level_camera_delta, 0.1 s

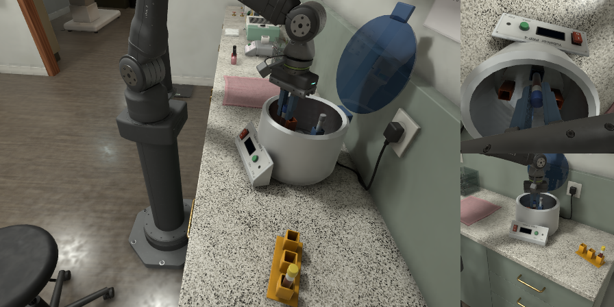R 168 354 596, 0 100 0, -64 0 77, 16. Camera 526, 4 65 76, 100 -6 0

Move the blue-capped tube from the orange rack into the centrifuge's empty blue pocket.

R500521500500500500493
